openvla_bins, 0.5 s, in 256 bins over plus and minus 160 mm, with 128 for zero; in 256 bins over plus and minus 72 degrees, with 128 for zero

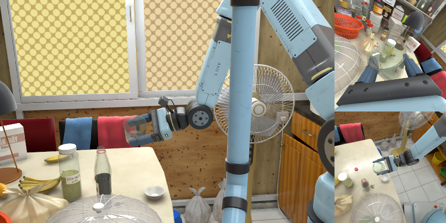R -111 68 1065, -95 28 12, -14 -75 64, 70. Camera 593, -2 -96 -27

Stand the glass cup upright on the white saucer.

162 183 150 79 137 125 164
